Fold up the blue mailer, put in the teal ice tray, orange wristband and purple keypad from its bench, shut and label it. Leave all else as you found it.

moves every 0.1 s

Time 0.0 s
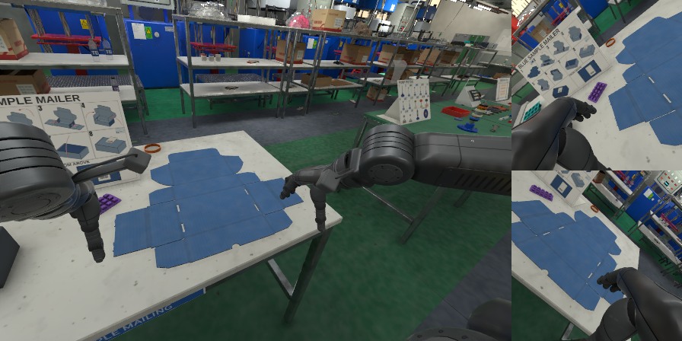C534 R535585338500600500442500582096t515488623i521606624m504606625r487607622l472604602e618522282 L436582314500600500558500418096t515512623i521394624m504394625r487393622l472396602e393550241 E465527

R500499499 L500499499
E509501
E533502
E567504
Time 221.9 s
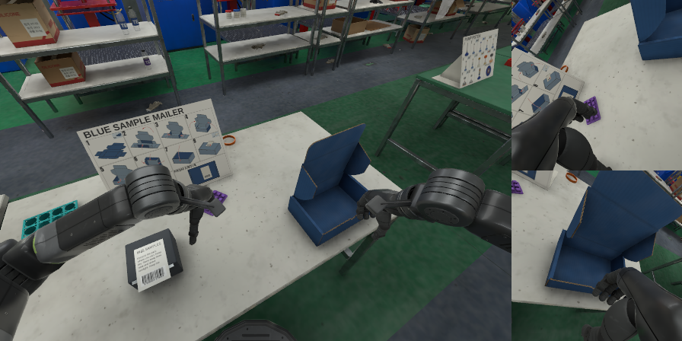C546 R572621318502599483491517598046t515516624i521578625m504578626r488578622l473579609e637572252 L468622321496599486475486404096t515511623i521398625m504395625r488394621l472396603e395598278 E500546

B505523487
B503515491
B502507496
hold
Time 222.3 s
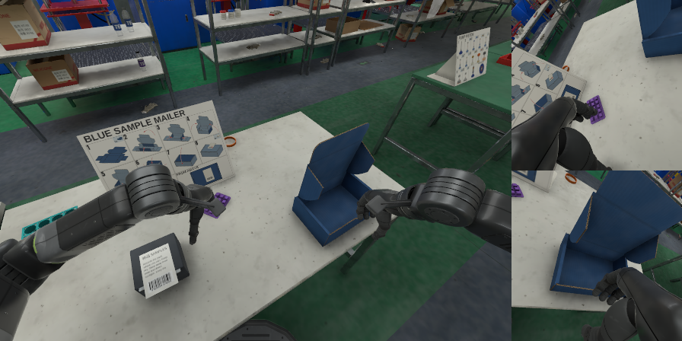C546 R573621318502599483491517598046t515516624i521578625m504578626r488578622l473579609e636572251 L468621321496599486475486404096t515511623i521398625m504395625r488394621l472396603e394598280 E500546

hold
hold
hold
hold
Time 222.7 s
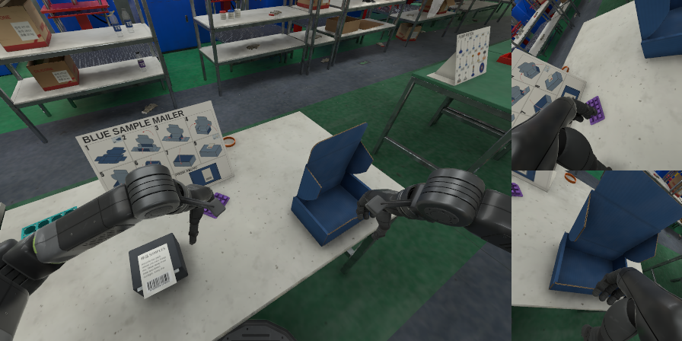C546 R572621318502599483491517598046t515516624i521578625m504578626r488578622l473579609e634572252 L467621321496599486475486404096t515511623i521398625m504395625r488394621l472396603e392598280 E500546

hold
hold
hold
L477502504501494500500
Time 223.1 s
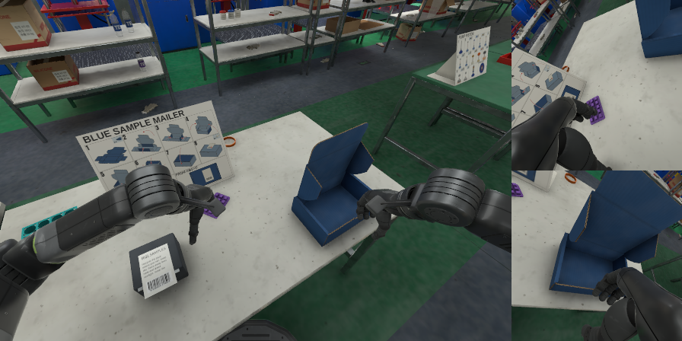C546 R572621318502599483491517598046t515516624i521578625m504578626r488578622l473579609e635572251 L467621321496599487476486404096t515511623i521398625m504395625r488394621l472396603e393598279 E500546

L454504507501488500500
L443505508501485501500
L443505509502484501500
L444505509502484501500
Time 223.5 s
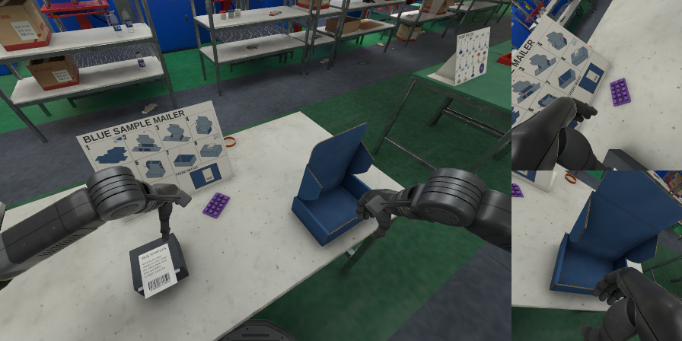C546 R572621318502599483491517598046t515516624i521578625m504578626r488578622l473579609e635572252 L444624325498599488498488401096t515511623i521398625m504395625r488394621l472396603e380591267 E500546

L444505509502485501500
L444505509502485501500
L445505510502485501500
L444505510502484501500
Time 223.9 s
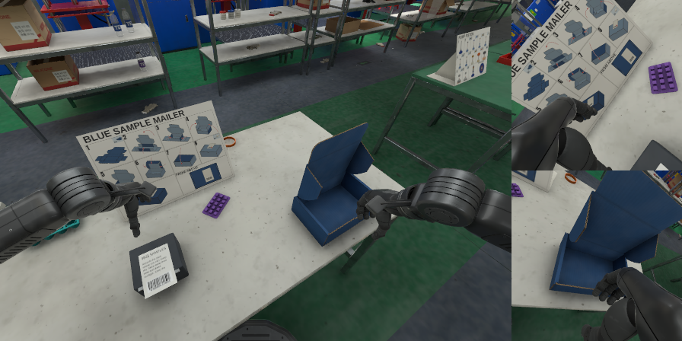C546 R572621318502599483491517598046t515516624i521578625m504578626r488578622l473579609e635572252 L420626329500600490519491402096t515511623i521398625m504395625r488394621l472396603e370581254 E500546

L446504509502485501500
L445504509501485501500
L445505509501485501500
L446505509502484501500
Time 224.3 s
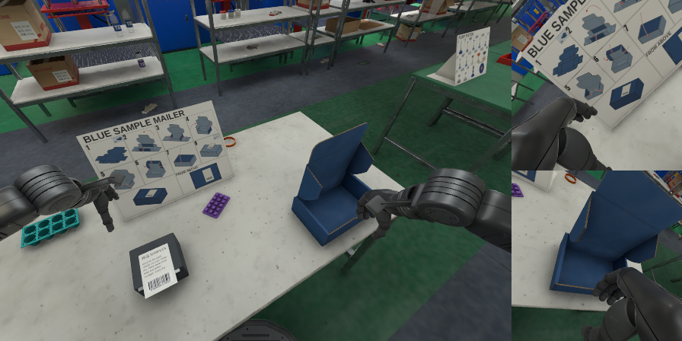C546 R572621318502599483491517598046t515516624i521578625m504578626r488578622l473579609e635572252 L397628333501600492541493409096t515511623i521398625m504395625r488394621l472396603e366572247 E500546

L445505509502484501500
L446505510502485501500
L446505509502485501500e498492498
L446505509502485501500
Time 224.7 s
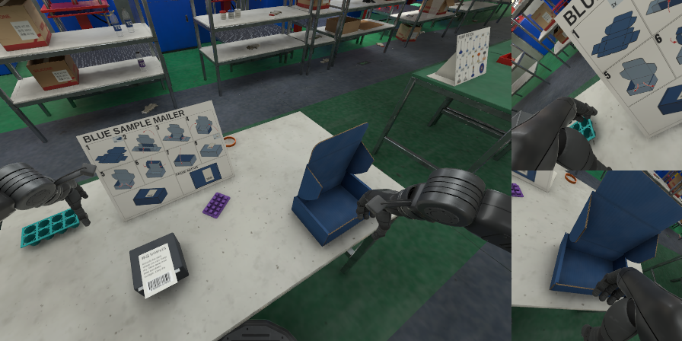C546 R572621318502599483491517598046t515516624i521578625m504578626r488578622l473579609e635572252 L377631336501600495558495419096t515511623i521398625m504395625r488394621l472396603e365568244 E500546

L446504509502485501500
L446504510502485501500
L445505510502484501500
L446505509501485501500
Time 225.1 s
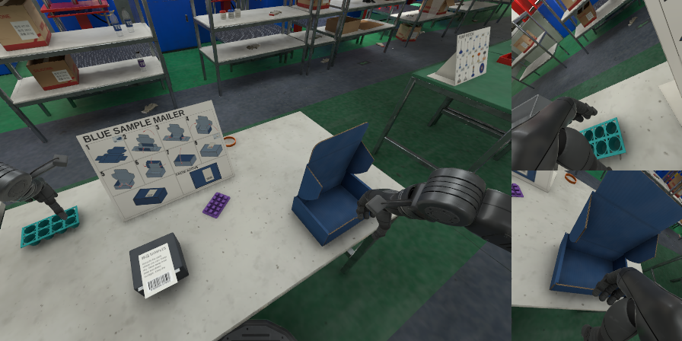C546 R572621318502599483491517598046t515516624i521578625m504578626r488578622l473579609e635572252 L351633341502600498577497436096t515511623i521398625m504395625r488394621l472396603e366571247 E500546

L447505509501485502500
L446504510502485502500
L449504509502485502500
L469502506501491501500
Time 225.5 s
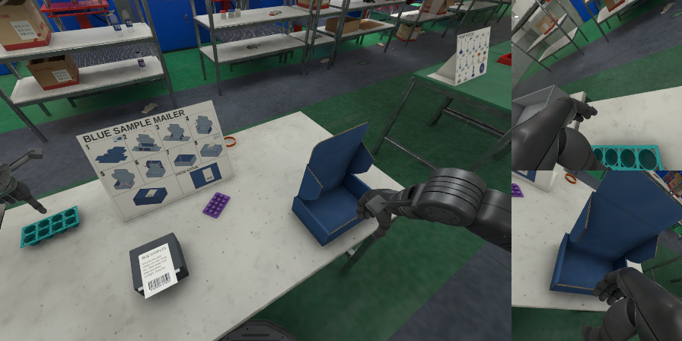C546 R572621318502599483491517598046t515516624i521578625m504578626r488578622l473579609e635572252 L329635344501600500588499453096t515511623i521398625m504395625r488394621l472396603e370578255 E500546

hold
hold
L502499500500500501500
hold
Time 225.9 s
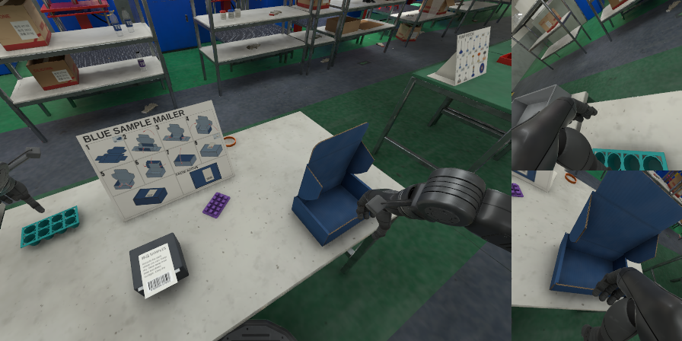C546 R572621318502599483491517598046t515516624i521578625m504578626r488578622l473579609e635572252 L328635344500600500589500454096t515511623i521398625m504395625r488394621l472396603e371579257 E500546

L501499500
Le502505500
Le505513500
Le508518501
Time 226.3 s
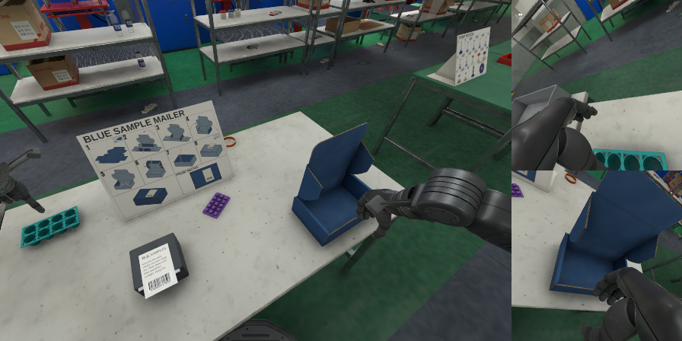C546 R572621318502599483491517598046t515516624i521578625m504578626r488578622l473579609e635572252 L328635344500600500589500454096t515511623i521398625m504395625r488394621l472396603e372581257 E500546

Le509520502
Le510520503
Le512521505
Le514521506
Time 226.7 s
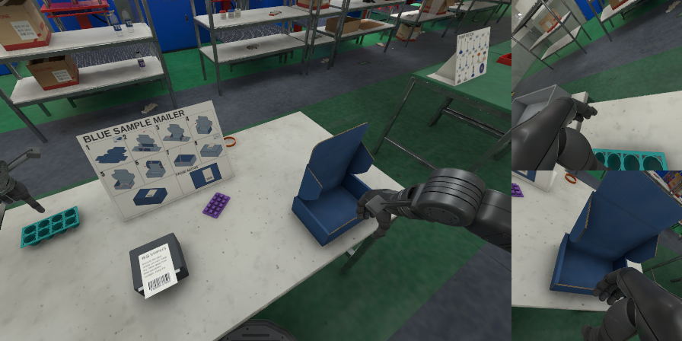C546 R572621318502599483491517598046t515516624i521578625m504578626r488578622l473579609e635572252 L328635344500600500589500454096t515511623i521398625m504395625r488394621l472396603e376590258 E500546

Le515520508
Le516520509
Le517519511
Le515515510
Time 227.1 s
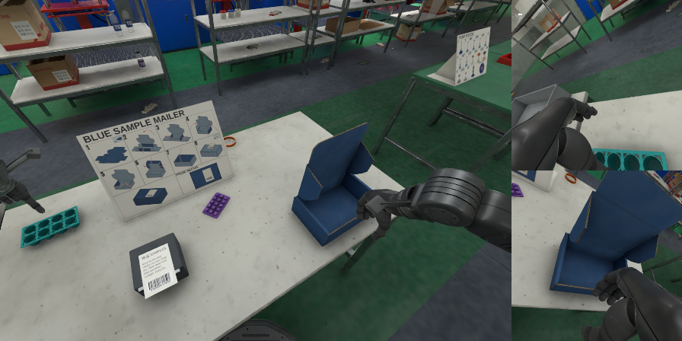C546 R572621318502599483491517598046t515516624i521578625m504578626r488578622l473579609e635572252 L328635344500600500589500454096t515511623i521398625m504395625r488394621l472396603e383598262 E500546

hold
hold
hold
L505506495500508500500
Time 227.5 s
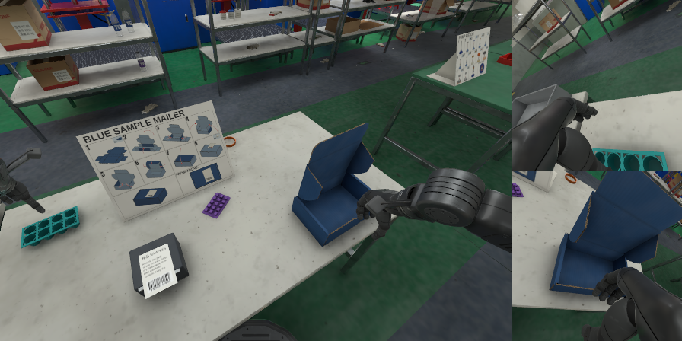C546 R572621318502599483491517598046t515516624i521578625m504578626r488578622l473579609e635572252 L328636344500600500588500453096t515511623i521398625m504395625r488394621l472396603e384600263 E500546

L510513491500516500500
L513516488500520500500
L513515489501520500500
L513517489500520500500
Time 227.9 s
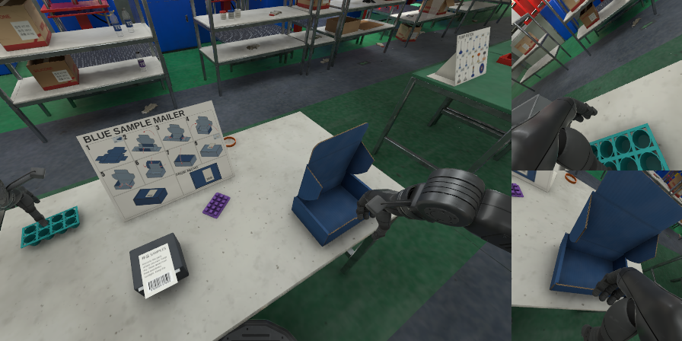C546 R572621318502599483491517598046t515516624i521578625m504578626r488578622l473579609e635572252 L333643340500600500571500430096t515511623i521398625m504395625r488394621l472396603e383604253 E500546

L512518489500519500500
L509520492500514500500
L507523494500510500500
L504524497500506500500
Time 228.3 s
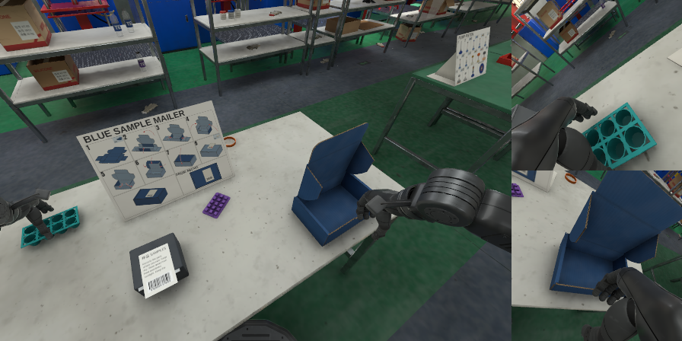C546 R572621318502599483491517598046t515516624i521578625m504578626r488578622l473579609e635572252 L337652337500600500557500418096t515511623i521398625m504395625r488394621l472396603e384606246 E500546

L502521499
L501513500
hold
hold
Lt500496501i500501500m500503500r500503500l500502501
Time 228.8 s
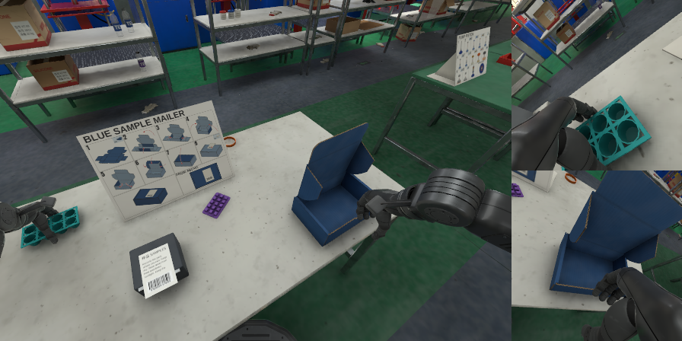C546 R572621318502599483491517598046t515516624i521578625m504578626r488578622l473579609e635572252 L337657336500600500556500417096t515511623i521398625m504395625r488394621l472396603e385607246 E500546

Lt500490501i500506500m500508500r500509500l500506503
Lt500486501i500509500m500512500r500512500l500508504
Li500495498m500512500r500512500
Lt500503501i500491499m500512500r500512500l500506503
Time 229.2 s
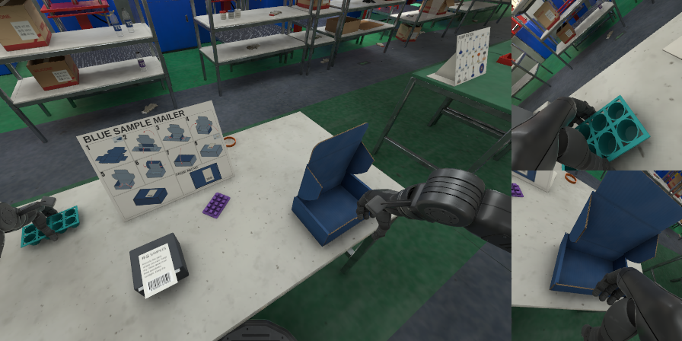C546 R572621318502599483491517598046t515516624i521578625m504578626r488578622l473579609e635572252 L337657336500600500556500417079t515500625i521403626m504407625r488406621l472404606e385608246 E500546

Lt500509499r500501500l500507503
Lt499502500i500508501m500499500r500501500l500503501
Lt500490502i500514502m500497500
L501497500t500482502i500515501m500500499r500503500l501500500
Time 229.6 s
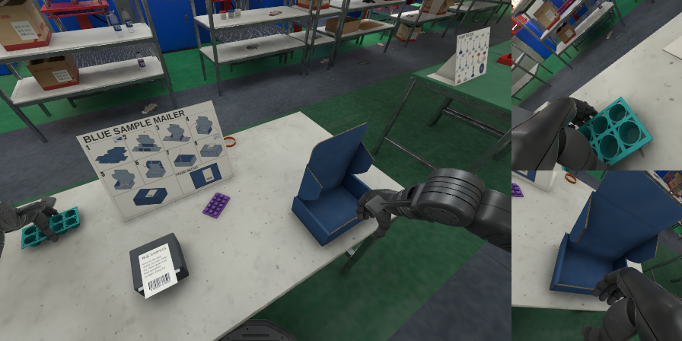C546 R572621318502599483491517598046t515516624i521578625m504578626r488578622l473579609e635572252 L337657336500600500556500417079t515503626i521405626m504411625r488410621l473411609e385608246 E500546

L500489500m500503500l500499500
L500479500i500506500m500504500r500503500
L500465500t499490500i500507500m500505500r500504500l500501500
L502454500m500506499r500504500l500502500
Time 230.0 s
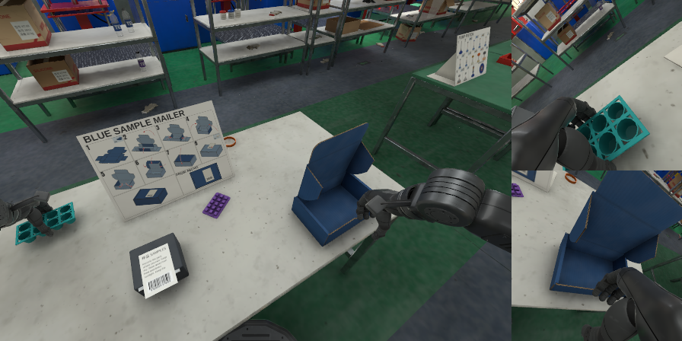C546 R572621318502599483491517598046t515516624i521578625m504578626r488578622l473579609e635572252 L337649336500600500556500417068t516495626i521411626m504412625r487411621l473410609e383605245 E500546

L509451495500502500500t500490500i500506500r500504500l500502500
L518456489500504500500t500490500i500506500m500506500r500504500l500502500
L529469481500507499500t500490499i500506500r500504500l500502500
L537481476500509499500t499490499i500506500m500506500r500504500l500502500
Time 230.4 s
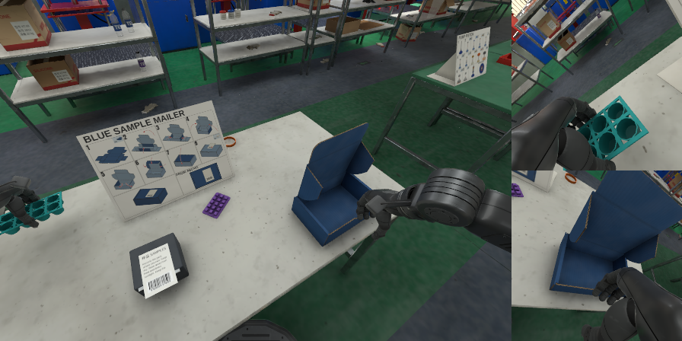C546 R572621318502599483491517598046t515516624i521578625m504578626r488578622l473579609e635572252 L342632333499600501553501415064t516493626i521413626m504414625r487413621l473413609e379602239 E500546

L542490473499510499500t499489499i500507500m500507499r500504500l500503500
L543492472499511500500t499488499i500508499m500508499r500504500l500504500
L543493472500511500500t500487499i500508499m501509499l500505500
L543494472500511499500t500486499i500508499m501509499r501504500l500504500
